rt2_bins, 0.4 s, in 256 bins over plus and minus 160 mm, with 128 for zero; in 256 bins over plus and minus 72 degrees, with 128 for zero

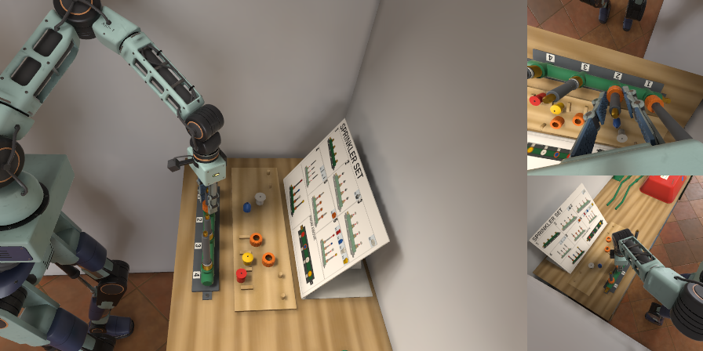R 457 111 93, 0 0 -100, -51 86 0, 34. Base. Camera 507 -563 912, 10 69 -72, 100 -6 8

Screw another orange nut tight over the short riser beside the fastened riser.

0 128 128 128 128 128 73 255 128 128 128
